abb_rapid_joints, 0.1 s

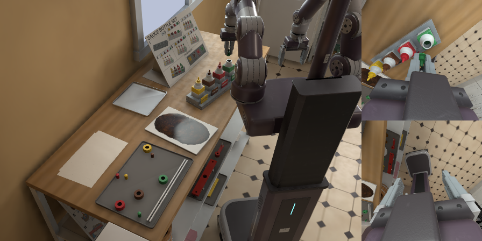R joints -18 11 14 127 0 28 18, 335 -101 262, 0 0 -100, 0 -100 0, 94. L joints -6 48 18 62 0 53 6, 565 137 191, -2 0 -100, 0 -100 0, 15. Torso joints 878. Base. Camera -969 576 1165, 73 -9 -68, -12 -99 0
T_ROB_R: MoveAbsJ [-17.9,10.6,14.3,126.6,-0.3,28.5,18.1], vmax, fine, tool0;
T_ROB_R: g_MoveTo 94.0;
T_ROB_L: MoveAbsJ [-5.9,48.4,18.2,62.2,0.0,52.5,5.6], vmax, fine, tool0;
T_ROB_L: g_MoveTo 14.5;
Set_torso [878.2];
Set_base [0.0,0.0,0.0];

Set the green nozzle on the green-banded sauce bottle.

T_ROB_R: MoveAbsJ [-18.0,10.5,14.3,126.7,-0.2,28.5,18.1], vmax, fine, tool0;
T_ROB_L: MoveAbsJ [-7.0,54.3,17.3,57.6,0.3,51.3,6.5], vmax, fine, tool0;
T_ROB_L: g_MoveTo 0.0;
Set_base [0.1,0.1,0.0];
